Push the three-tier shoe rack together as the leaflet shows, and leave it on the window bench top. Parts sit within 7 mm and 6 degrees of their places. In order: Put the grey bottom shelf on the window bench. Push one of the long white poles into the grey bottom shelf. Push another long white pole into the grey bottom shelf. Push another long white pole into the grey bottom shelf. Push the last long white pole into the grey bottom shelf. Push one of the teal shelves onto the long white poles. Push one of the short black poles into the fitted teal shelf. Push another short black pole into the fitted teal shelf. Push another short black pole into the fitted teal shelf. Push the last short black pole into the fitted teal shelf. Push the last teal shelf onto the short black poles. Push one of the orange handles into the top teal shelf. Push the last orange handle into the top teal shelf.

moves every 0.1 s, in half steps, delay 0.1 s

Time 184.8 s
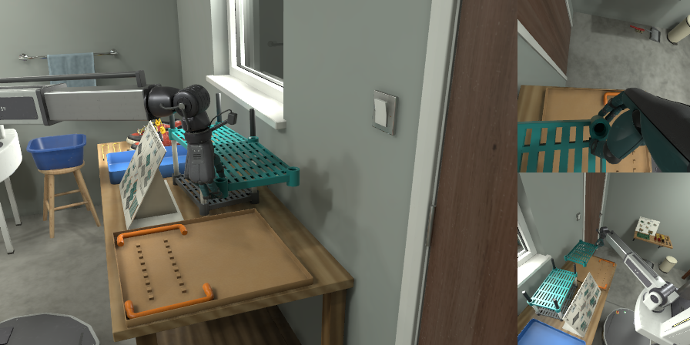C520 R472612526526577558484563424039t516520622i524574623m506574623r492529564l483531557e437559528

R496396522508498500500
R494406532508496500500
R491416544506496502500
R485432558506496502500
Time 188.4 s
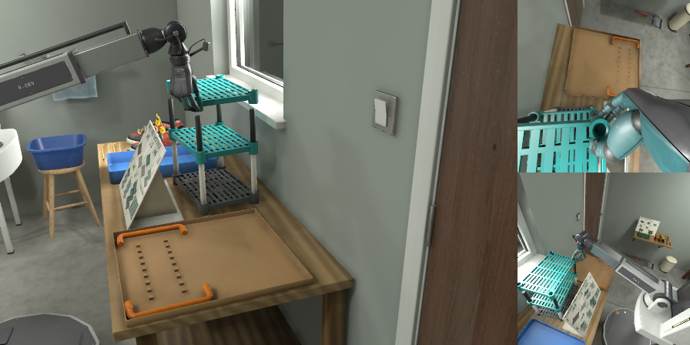C520 R447584629521576561487564424038t515520622i525574623m506573622r492529564l483531557e413535615

R500502498502498498500
R500504498500498498500t504519495i497489498
R500506500500498500500
R500508500500498502500
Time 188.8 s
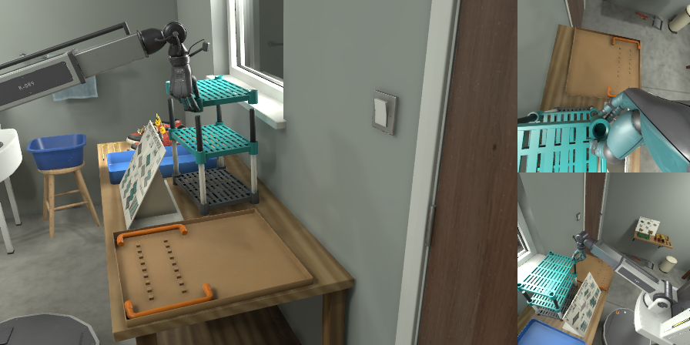C520 R446585629521577561489564424038t515520622i524574623m506573622r492529564l483531557e412536616

R500508498
R500506498500498500500
hold
R500500498
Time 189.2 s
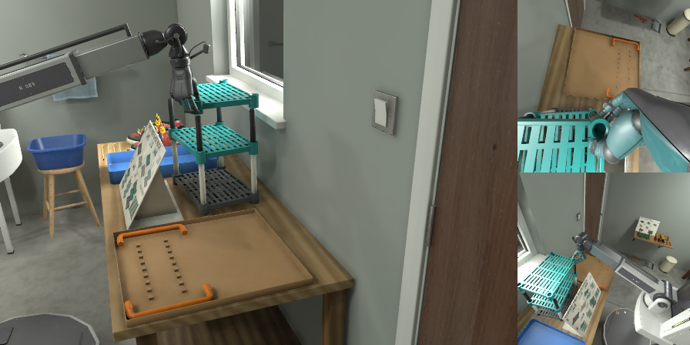C520 R446587629520578559489562422038t517520622i523574623m505572622r492529564l483531557e413537617

hold
Rt501519494m501491497
hold
hold
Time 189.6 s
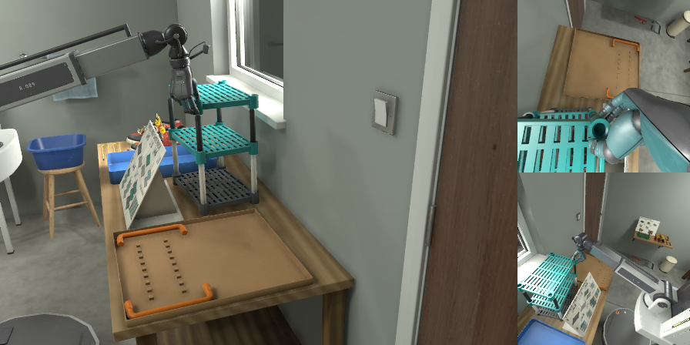C520 R446587629520578559489562422038t517520622i523574623m505572622r492529564l483531557e412537617

R502498498504498500500
R502498498504496500500
R502500498504494500500
R502500498504494500500
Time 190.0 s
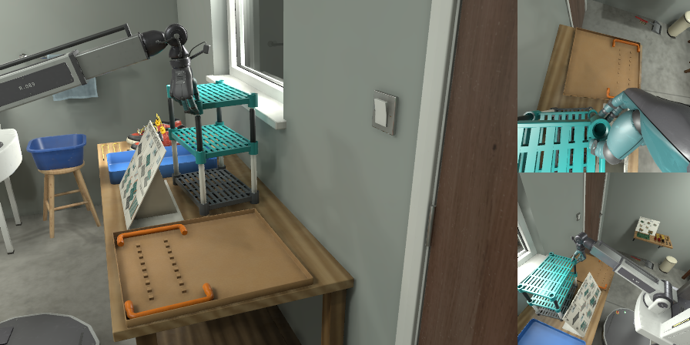C520 R446587629519578559490562422038t516520622i523574623m506572622r492529564l483531557e413537617

R502498498504496500500
R502498498504496500500
R500498498504496500500
hold
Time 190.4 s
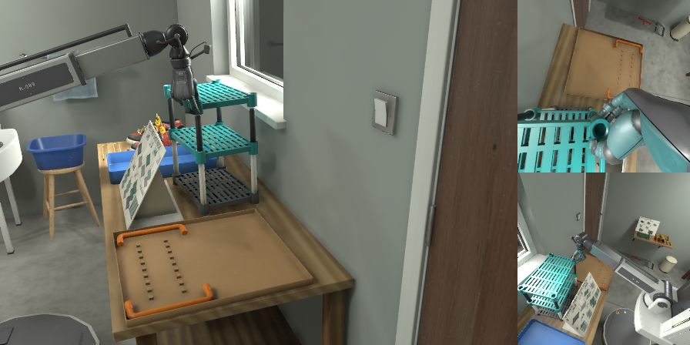C520 R446587629517578560493562422038t516520622i523574623m506572622r492529564l483531557e413537616

Rt501519494i498490498
hold
hold
hold
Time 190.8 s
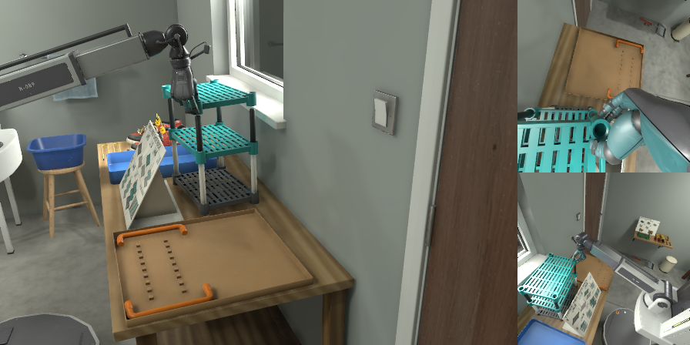C520 R446587629516578561494562422038t515520622i523574623m506572622r492529564l483531557e413537616

R502500498
R502502500504502500500
R502502500
R502502500502502502500
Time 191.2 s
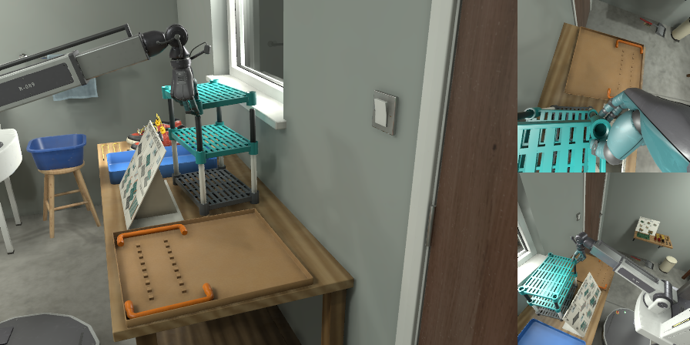C520 R446587629516578561493562422038t514520622i523574623m506572622r492529564l483531557e413538616

R502502498502502502500
R502502500502502502500
R502508500
R500514498502500500500
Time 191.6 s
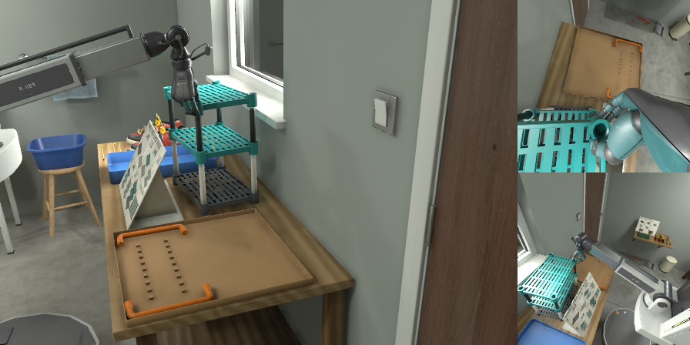C520 R446588629516578560491562422038t514520622i523574623m506572622r492529564l483531557e414538616

R500516498
R500514498502500500500
R502508498
hold
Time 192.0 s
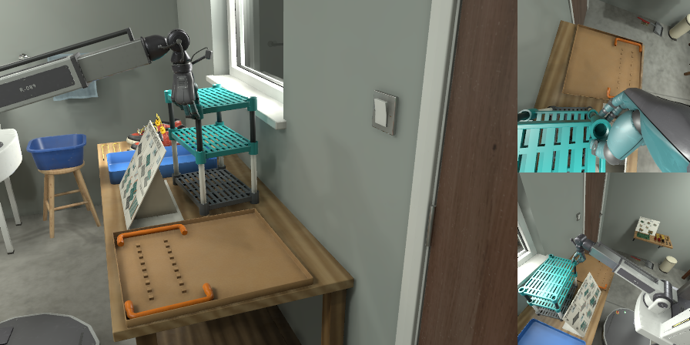C520 R446591630516579560491561422038t514520622i523574623m506572622r492529564l483531557e414541617

hold
hold
hold
R500506498
R500514498502500500500t502515497i499492500m501492498r500500499l501500500
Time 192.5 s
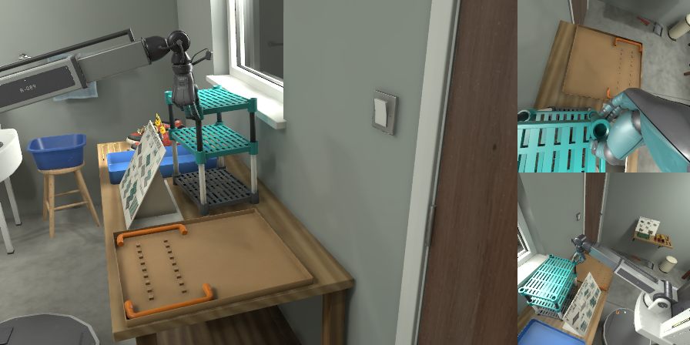C520 R447592630516579560491561421038t514520622i523574623m506572622r492529564l483531557e414541617

R502512498t501505499i500497500m500497499l501500500
R502506498t499500500i500500499m500501500r499500500l500500501
Rt499499500i500501500r499500500l500500501
Rm500502500r499500500l500500501
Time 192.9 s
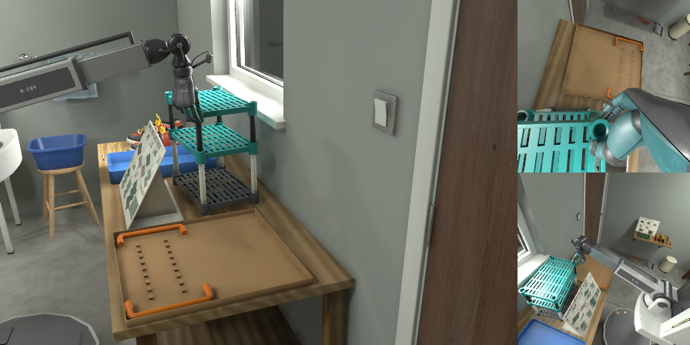C520 R446594629516579560491561421040t515518622i524575623m506572622r492529564l482531557e414543617

R502496500t500500499i500502500m500502500r500500499l501500500
R502488500t500498499i499503499m500504500
R500472498t500496499i499505499m500505500
R500456498i500503500r500500501l501500501
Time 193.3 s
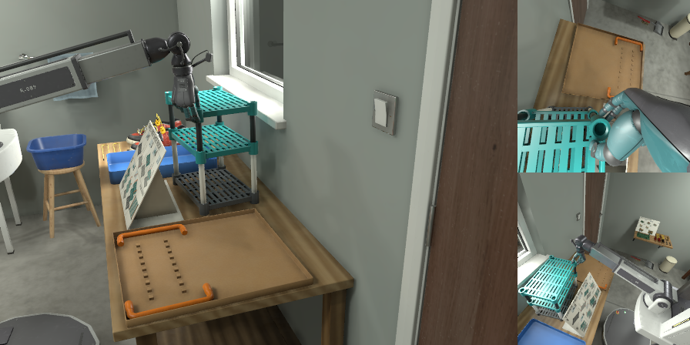C520 R447593630516578560491562422043t514518622i524577623m506575622r492529564l482531557e414542617

R502448500t500498501m500503501r500500503l500500505
R502448500r499501510l501499507
R502464498l500501507
R502482498t501501500r500501505l500501504
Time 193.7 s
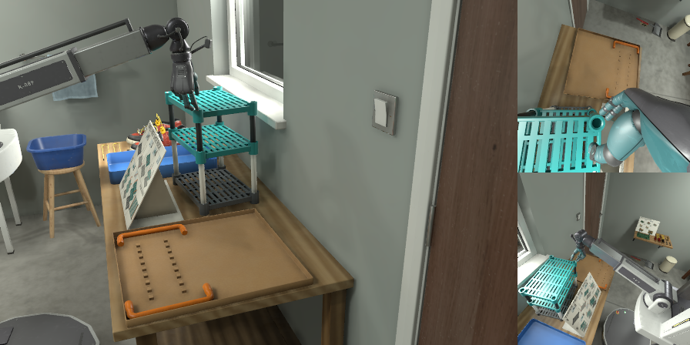C520 R446582630516578560491562422051t514514622i524580623m506579623r492529568l482530561e414533617

Rr500501503l500501503
Rr500501503l500501502
Rr500501504l500501506
hold
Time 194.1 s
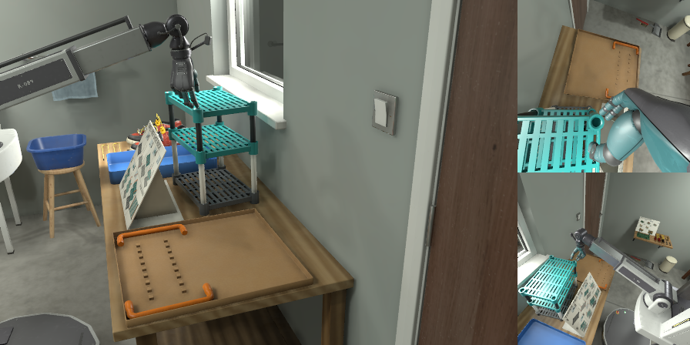C520 R446580629516578560491562422050t515515622i524580623m506580623r492530575l482531566e414531616

hold
Rt500499500i500501500
Rt500494501i498507500m500491498
Rt500485501i496515498m499474487
Rt500481501i495520497m500462473
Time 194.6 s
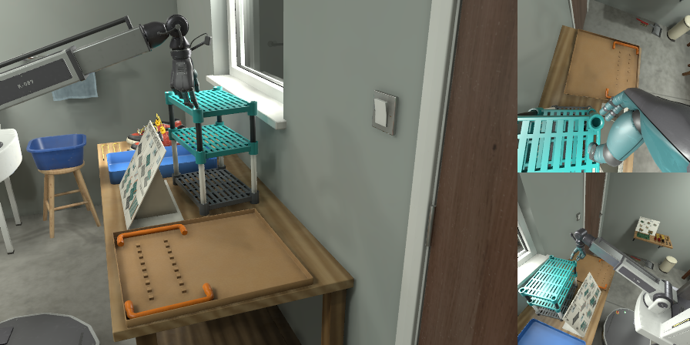C520 R446580629516578560491562422052t515512623i523584623m506575622r492531578l482532570e414531616

Rt500481499i494517496m500469473
Rm501483481
Rm501493490
Rm501496493
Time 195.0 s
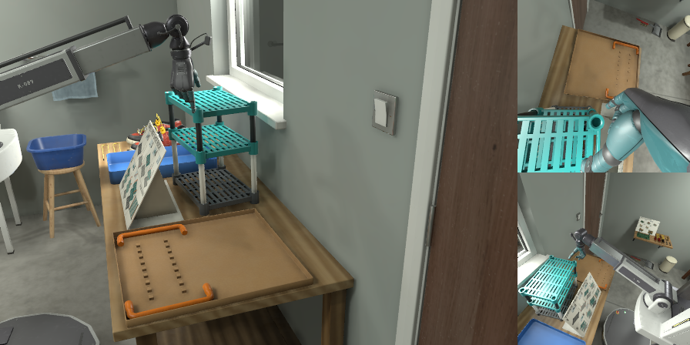C520 R446580629516578560491562422064t515493622i517602619m505540595r492531578l482532570e414531616

Rt500499500m500498494
R500504490502500498500t500504500i499497501m500499496
R502514474504498498500t500507500i499494502
R501530450506494494500t500510500i499491503
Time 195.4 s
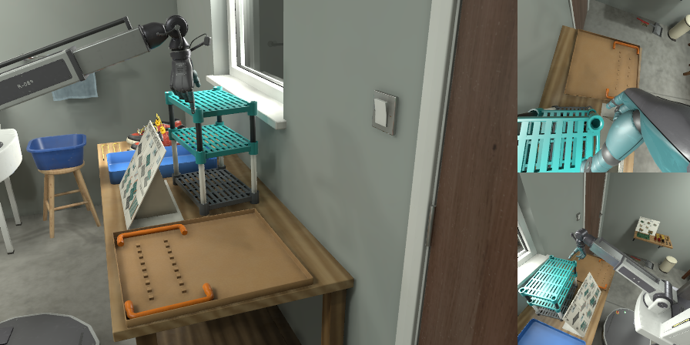C520 R446581629516578561491562422064t515491622i516603619m506537588r492531578l482532570e414532616

R501546420510490490500t500511500i500490503
R501556398514488488500t500511500i500489502
R501562388514486488500t500512500i500489502
R501564388510488488500t500510500i500489501
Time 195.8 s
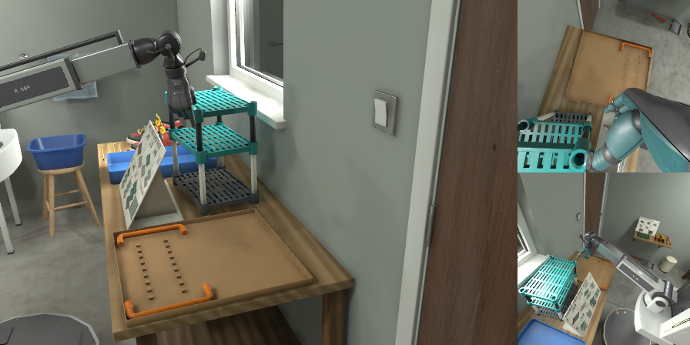C520 R446589614517572567501568427046t515503622i515592622m506536587r492531578l482532570e411541599

R501568388506490488500t500508500i500491501
R499568388500492490500t500506500i500491500
R499568390494494492500t500504500i500490500
R499566394492498492500t500504500i500491500
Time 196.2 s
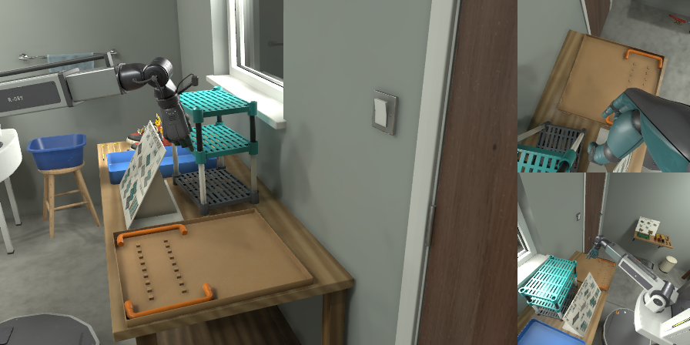C520 R446605587516567572514571431027t515515622i515578623m506536587r492531578l482532570e407555575

R497568394490498492500t500506500i500497500
R497568394490498492500t500507500i500497500
R497568392490498492500t500499499i500495499
R497568394490498492500t501509497i501485497m500499497r500500497l501500498
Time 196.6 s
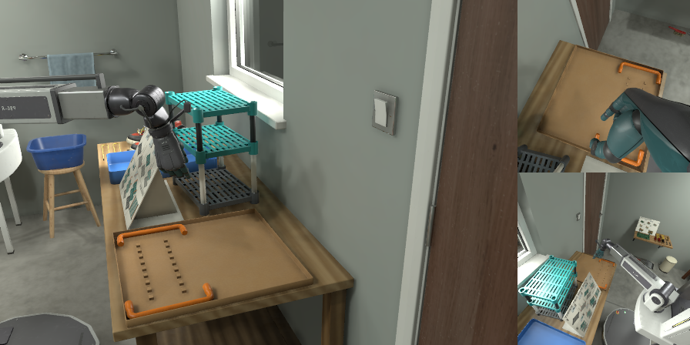C520 R445618566518570569519567428019t515520622i515572623m506536587r492531578l482532570e403567558

R499568394490498492500t500501500i499500500m500500499r499500500l500500501
R499568394488498490500t500502501l500500501
R497568396486498490500t500499501i500506501
R495570398478500488500t501512497i502489498m500499498r500500497l501500498
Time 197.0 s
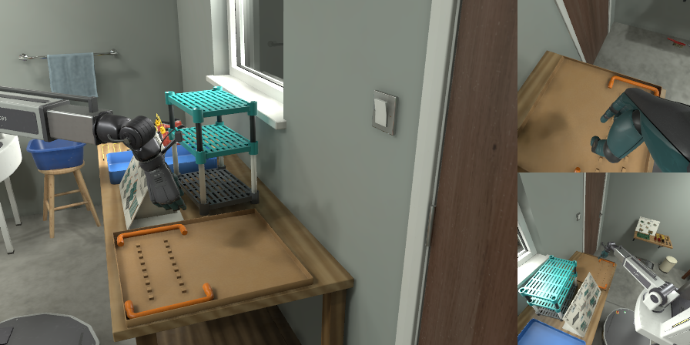C520 R444635540522573565526559424015t515523622i515569623m506536586r491531578l482532570e401580540

R495572398470502484500t500502500i500501500m500500501r500500499l501501500
R493572402462502482500
R493574402456502479500
R493574404456502477500l500500501
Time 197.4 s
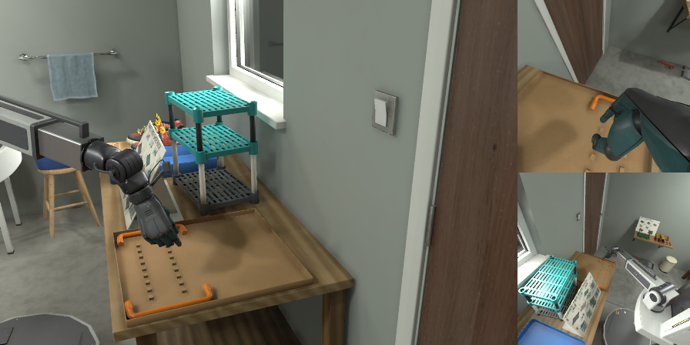C520 R443649520530581550531542415009t516527621i515567623m506536586r491531578l482532570e395594530

R493574410456502479500
R493574422462502482500
R497572446472502486500
R500562468482502490500
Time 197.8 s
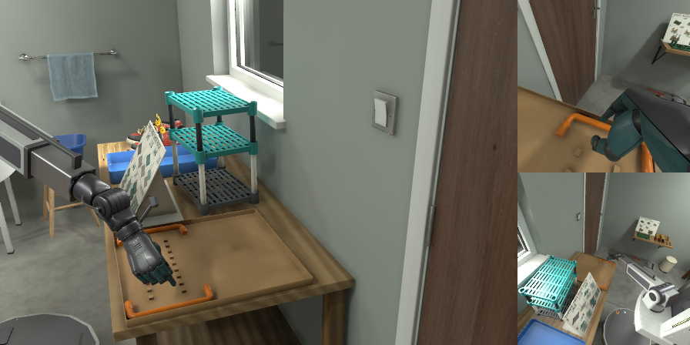C520 R441667498544587523535507407013t515525622i515570623m506536587r491531578l481532570e387613525

R502542488
R502524498
R502510502498502500500
R502502502
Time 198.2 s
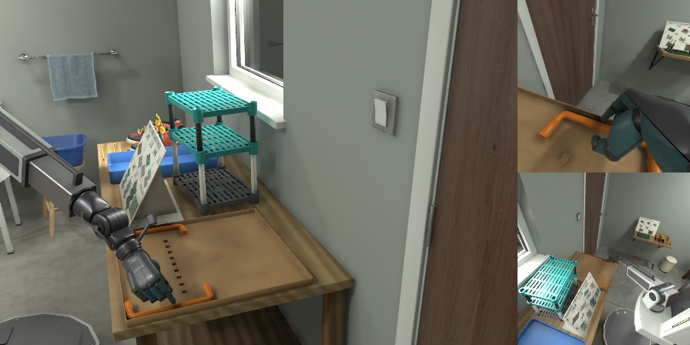C520 R441675495547587518534501406013t515525622i515570623m506536587r491531578l481532570e386624523

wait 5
R502500502
hold
R502500502
hold
hold
R498506498500498500500
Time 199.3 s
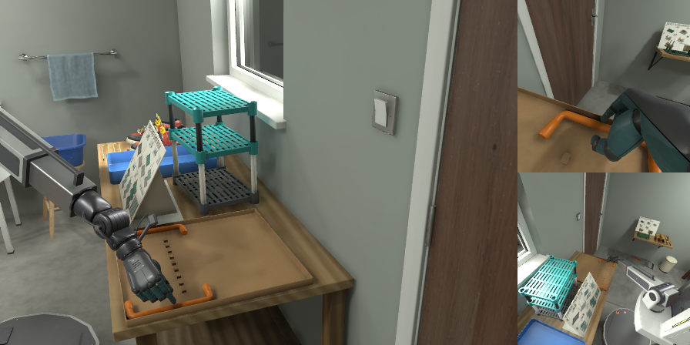C520 R442675495547587517534500406013t515525622i515570623m506536587r491531578l481532570e386624524

R496512498500496500500
R496516498
R498516500
R498510506
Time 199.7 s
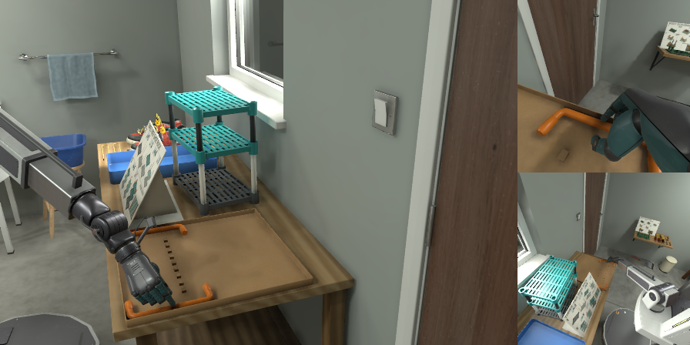C520 R441677495547587518536500407013t515525622i515570623m506536587r491531578l481532570e386626523

R498506510
R496504514
R496504516i500498500
R496504518i500497500
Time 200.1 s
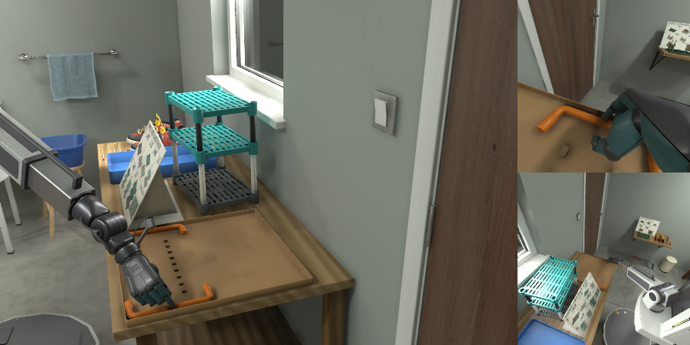C520 R440678496547586518535500406014t515525622i515572623m506536587r491531578l481532570e385627524

R498504516
Ri500496500
R500504504i500496499
R500496502
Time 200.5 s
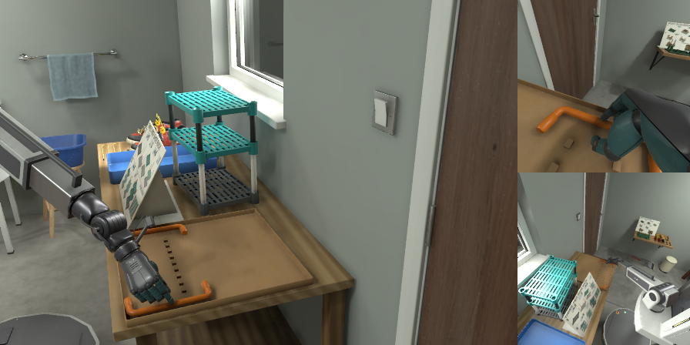C520 R439678499547586517535500406014t515525622i515571623m506536587r491531578l481532570e384627527

R502488500t500502500i500495500
R510484482t500504499i500496500m500500499
R516488464t501513496i501488498m500499497r500499497l501500498
R514494472t500501500i500501500m501500500r501500500l501500501
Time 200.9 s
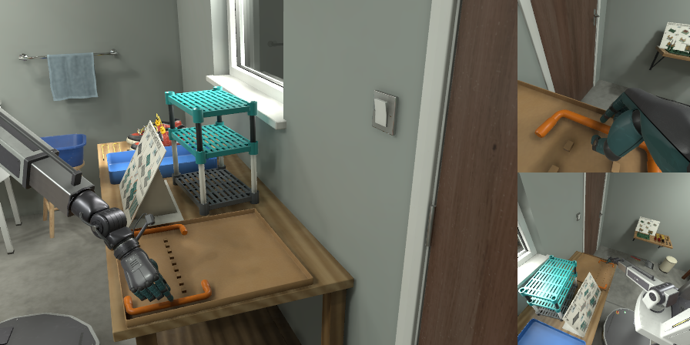C520 R440676497547587518536500407010t515526622i515566623m506536587r491531578l481532570e384625525

Rm500500501
Rr500500501
hold
hold
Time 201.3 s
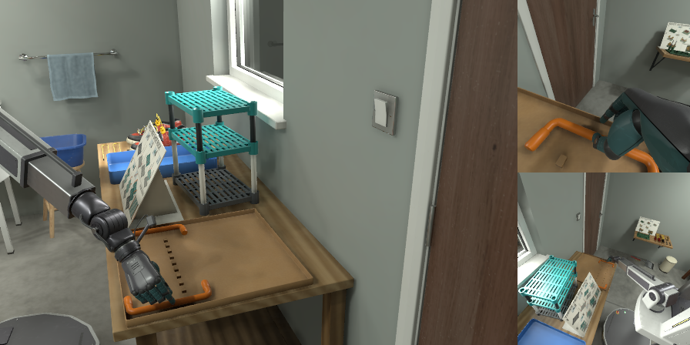C520 R441675494547587518536500407008t515528622i515567623m506536587r492531578l482532571e386624522

R498500504
R494502508500502502500
R496506508r500500499
R500510504
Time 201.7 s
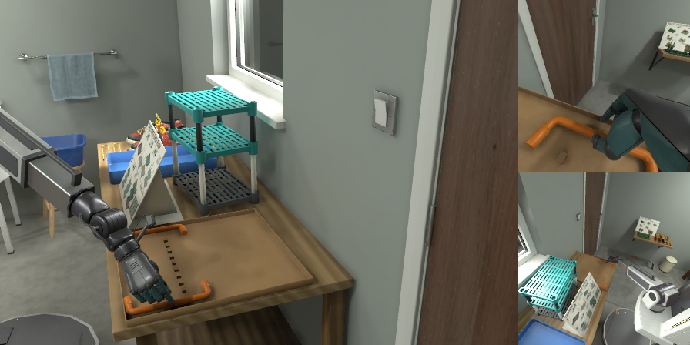C520 R440675495546587517535500406009t515528622i515567623m506536587r491531579l482532571e385624523

R502516500
R502520500
R500518500
R500516502
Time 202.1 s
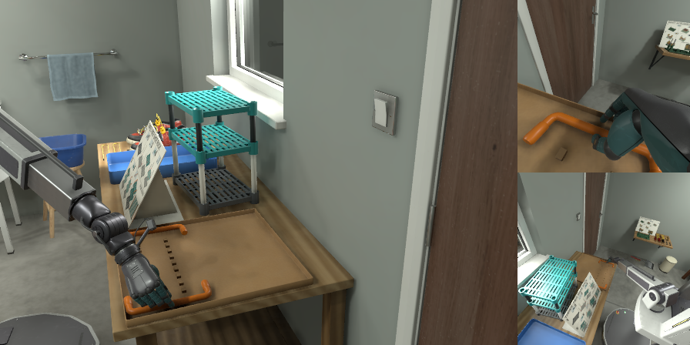C520 R440679495546587517535500406009t515528622i515567623m506536587r491531578l482532571e386627523

R500512502
R502508500
R502504500
hold
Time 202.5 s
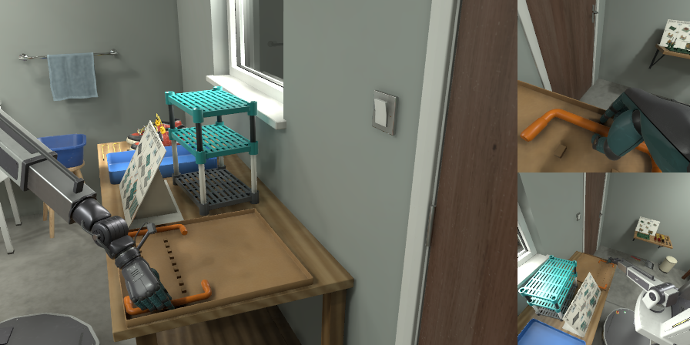C520 R440681495546587517535500406009t515527622i515567623m506536587r491531578l482532571e386629523

Rt500502500
Rt499505500i500498500
hold
Rt499505500i500497500
Rt499505500i500496500
Rt499505500i500495499
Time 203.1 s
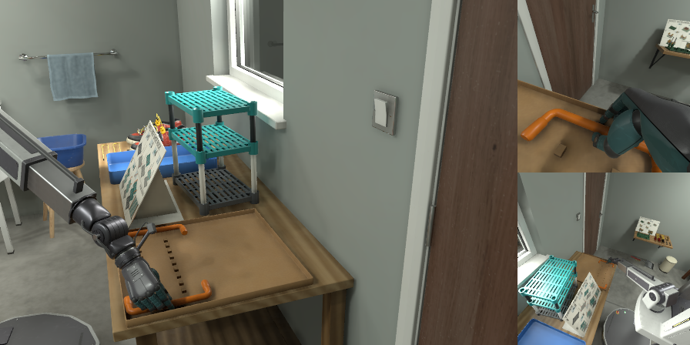C520 R440681495546587518535501406005t516531622i515565623m506536587r491531578l482532571e386629523

Rt499505499i501495499
Rt499503500i500499500
R502504500t499506497i500496499m500500499r500500499l500500499
Rt500511496i501490498m500498496r500499496l501500497
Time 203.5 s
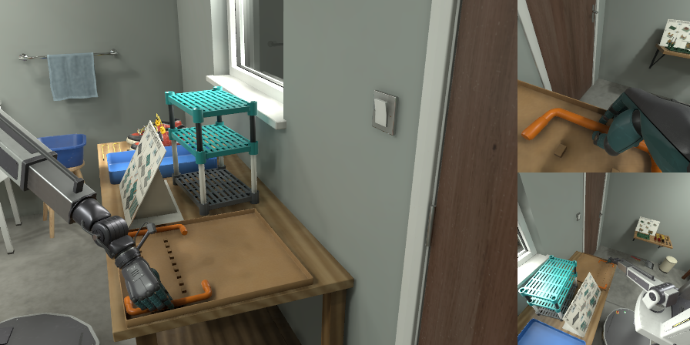C520 R440681495546587518535501406002t516533623i516563622m506536587r491531578l482532571e386629523

Rt500515494i502485496l502499496
Rm500498496r500499496
Rt500516495i502485496m500498496r500499496l502500496
Rm500498496r500499496l501499496
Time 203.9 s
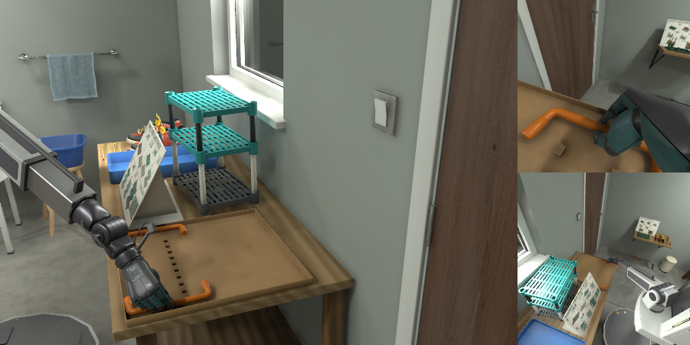C520 R440681495546587518535501406000t516534622i516561622m506534583r492530575l483531567e386629523

Rm501499496r500499496l501499496
Rt500516494m501499496r500499496l501499496
Rm501499496r500499496l501500497
Rm500499496r500499496l501500497
R502502500m500499496r500499496
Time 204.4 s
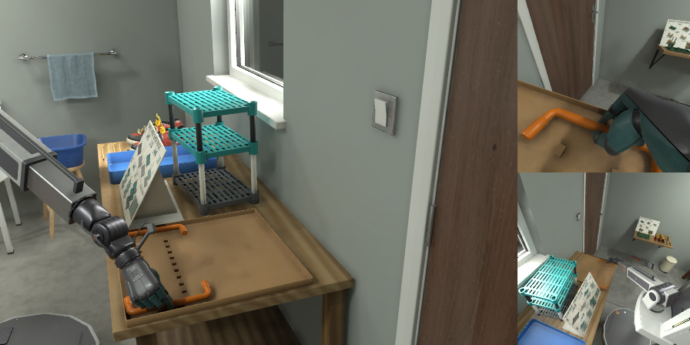C520 R440681495546587518535501406000t516534622i516560622m507532577r492529570l484530561e386629523

R502494500
R502486500m500500497r500500496l500501499
R502470502t500511496i501491498m500500497l500501499
R502458502t501507498i501495499m500501498
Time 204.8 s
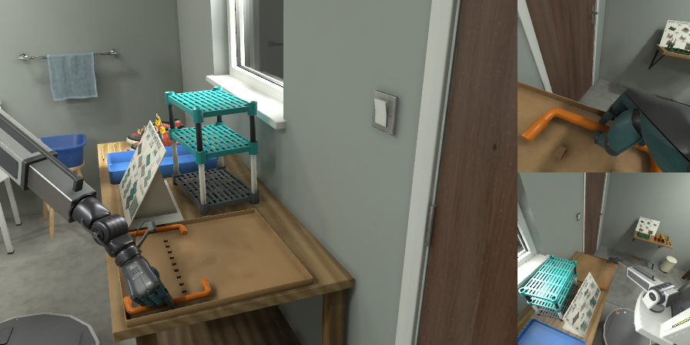C520 R440680495546587518535500406000t516534622i516560622m507531573r492528567l484530558e386628523

R500450500t501508497m500501500r500501498l500501501
R502446500t502509497l500500502
R502450502t501511496i501493498
R502458502t502513496i501491498m500500499r500500498l501500500
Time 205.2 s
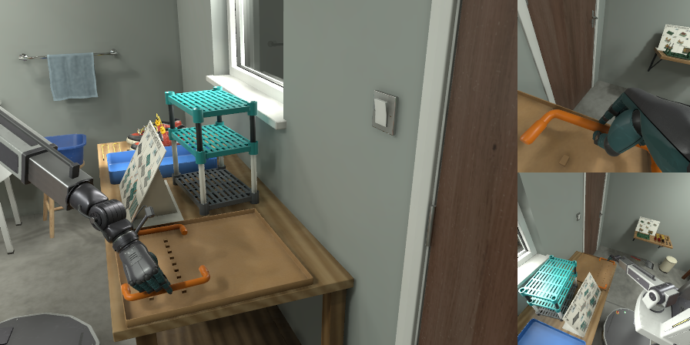C520 R440668495546587517535500406000t516533622i516561622m507533572r492529565l483531558e385619524

R502478500t501513495i501489497
R502492500t502514495i502487496m500500498
Rt502515495i503484496
Rr499500498
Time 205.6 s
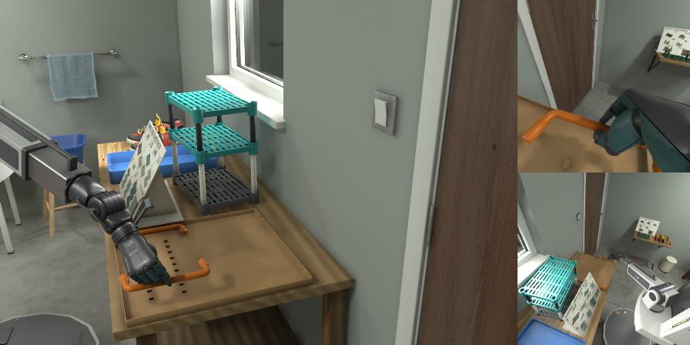C520 R440664495546587517535500406000t516535622i516561622m507533571r492529565l483531557e385614524

Ri502485496
Rt502516494
R500500502
R502490514
